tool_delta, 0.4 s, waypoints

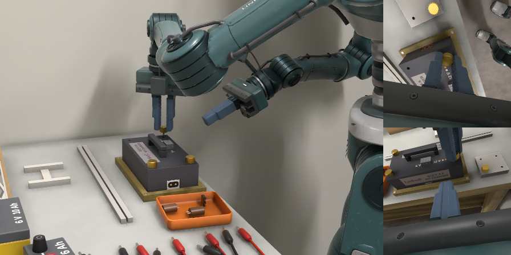R 48 352 1181, -82 46 -33, -38 -1 92, 0. L -51 363 1164, 0 100 1, 97 0 -24, 16. Base. Camera 451, 1 30 95, 100 -3 0

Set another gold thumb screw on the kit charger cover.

R500500500500500500501 L500500503500500500494
